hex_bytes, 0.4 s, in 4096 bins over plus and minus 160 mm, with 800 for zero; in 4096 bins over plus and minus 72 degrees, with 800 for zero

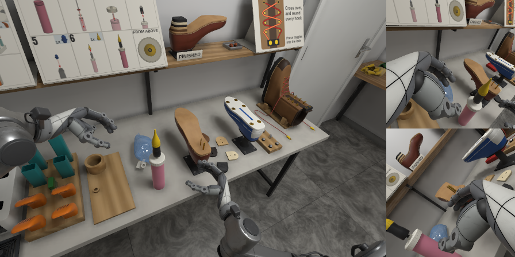R 50 570 402, -89 2 45, 45 1 89, 70, tips 12 8 134, 25 94 135, 7 94 136, -11 95 131. L -210 404 398, 70 71 9, 12 1 -99, 46, tips 14 -20 134, 26 -81 135, 6 -82 135, -11 -43 71. Base. Camera 713, 5 67 74, 100 -7 0

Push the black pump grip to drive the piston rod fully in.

80880D7DB8008008005118008008008008008008008008008008008007F98037E18008008008EF800800800800800800800800800800800800800800800
